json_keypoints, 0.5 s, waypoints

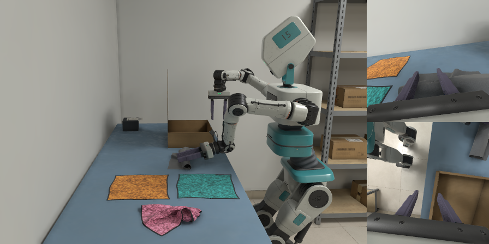R 388 -275 168, 0 0 -100, 100 4 0, 61. L 617 86 38, 96 8 -25, 9 -100 1, 57. Base. Camera 587 1659 611, 1 -97 -24, -100 -1 0
{"right": {"points": [388.3, -274.3, 287.5, 347.8, -276.5, 167.5, 428.7, -273.1, 167.5]}, "left": {"points": [501.4, 75.9, 68.6, 620.4, 47.4, 38.6, 613.7, 124.1, 37.9]}, "base": [0.0, 0.0, 0.000]}

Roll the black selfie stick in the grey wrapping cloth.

{"right": {"points": [388.9, -274.3, 287.0, 348.3, -276.4, 167.0, 429.3, -273.0, 166.9]}, "left": {"points": [527.0, 77.9, 62.0, 645.8, 49.6, 30.8, 639.1, 126.4, 30.8]}}
